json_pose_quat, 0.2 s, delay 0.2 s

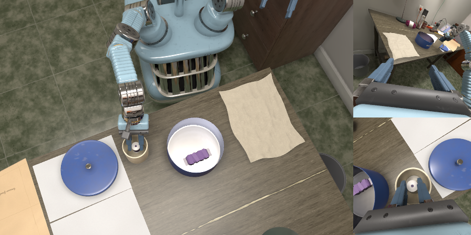R 695 -330 99, 48 -10 -87, -20 -98 1, 28. L 330 263 185, 79 -50 -37, -44 -87 24, 94. Camera 1023 -296 1280, -32 10 -94, 22 97 3
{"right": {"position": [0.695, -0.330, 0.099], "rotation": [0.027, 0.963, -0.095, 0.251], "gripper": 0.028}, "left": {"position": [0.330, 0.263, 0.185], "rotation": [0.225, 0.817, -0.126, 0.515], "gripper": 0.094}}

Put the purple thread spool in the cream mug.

{"right": {"position": [0.702, -0.332, 0.079], "rotation": [0.024, 0.966, -0.096, 0.238], "gripper": 0.020}}
